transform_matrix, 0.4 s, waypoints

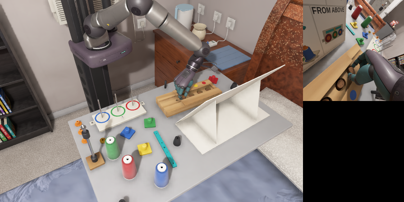R 556 158 45, 0 -1 -100, 0 -100 1, 10, tips 15 31 124, 15 65 125, 7 45 62, -10 43 56, -22 41 51. Base. Camera 1052 -483 754, -55 48 -68, 66 75 -1
matrix: 1.000 0.004 -0.004 0.556 0.004 -1.000 -0.008 0.158 -0.004 0.008 -1.000 0.045; gripper: 0.010; thumb: 0.015 0.031 0.124; index: 0.015 0.065 0.125; middle: 0.007 0.045 0.062; ring: -0.010 0.043 0.056; little: -0.022 0.041 0.051
base: 0.000 0.000 0.000

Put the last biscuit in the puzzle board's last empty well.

matrix: 1.000 0.005 -0.004 0.556 0.004 -1.000 -0.008 0.158 -0.004 0.008 -1.000 0.045; gripper: 0.016; thumb: 0.015 0.025 0.124; index: 0.015 0.068 0.125; middle: 0.007 0.044 0.067; ring: -0.010 0.042 0.058; little: -0.021 0.039 0.053
